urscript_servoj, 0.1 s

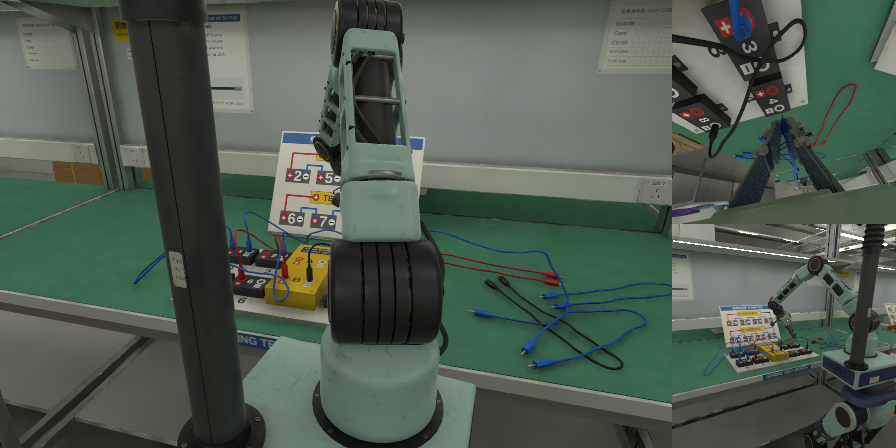R joints -22 41 8 90 -41 70 134, 537 87 943, 7 -58 -81, 99 11 1, 12. Torso joints 351. Base. Camera -351 -102 1357, 86 34 -37, 37 -93 -1
servoj([-0.3804, 0.7177, 0.1317, 1.5768, -0.7134, 1.2170, 2.3373])
rq_move(233)
set_torso([0.351])
set_base([0.000, 0.000, 0.0000])

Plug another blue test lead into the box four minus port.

servoj([-0.3782, 0.7200, 0.1314, 1.5790, -0.7125, 1.2110, 2.3372])
rq_move(255)
set_base([0.000, 0.000, 0.0002])
